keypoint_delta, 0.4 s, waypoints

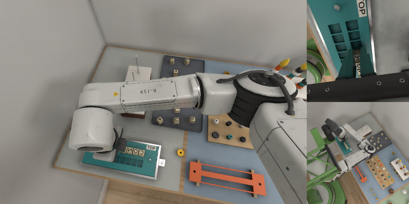R -124 507 72, -1 100 0, 17 0 98, 15. Base. Head 11 64. Camera 1351, 0 90 43, 100 0 0

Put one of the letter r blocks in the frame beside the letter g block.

R500500500498501485503501515 B500500500 E501500
